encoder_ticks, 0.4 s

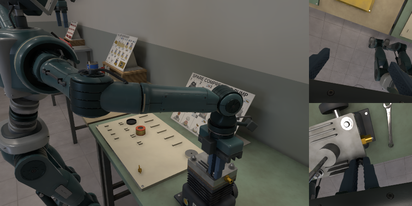R joints 59 92 -66 67 -86 84 164, 321 -683 197, -1 0 -100, -16 -99 0, 12. L joints 20 136 2 105 139 -100 12, 283 395 512, 0 0 -100, 0 -100 0, 110. Torso joints 433. Base. Camera -95 -960 605, 55 73 -40, 80 -60 0
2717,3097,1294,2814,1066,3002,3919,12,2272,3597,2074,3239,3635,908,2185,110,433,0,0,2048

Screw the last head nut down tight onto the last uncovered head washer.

2718,3097,1295,2815,1065,3004,3930,0,2272,3596,2073,3239,3635,908,2184,110,433,0,0,2048
